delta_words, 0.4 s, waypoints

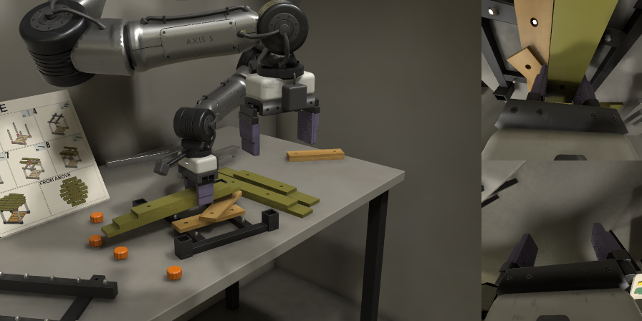R 58 267 818, 0 100 0, 87 0 50, 94. L -101 518 1173, 2 100 -2, -55 3 84, 42. Base. Camera 1317, 0 35 94, 100 1 0

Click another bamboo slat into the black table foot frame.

R down 1 L up 39 tipaway 0 close 18 B500500500
